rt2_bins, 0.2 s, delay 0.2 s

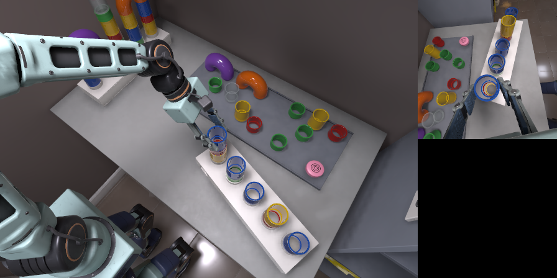R 459 -100 214, 11 -47 -88, -97 -23 0, 54. Base. Camera 223 -290 827, 32 29 -90, 60 -80 -5

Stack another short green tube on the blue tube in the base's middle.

0 128 128 128 128 128 128 126 128 128 128
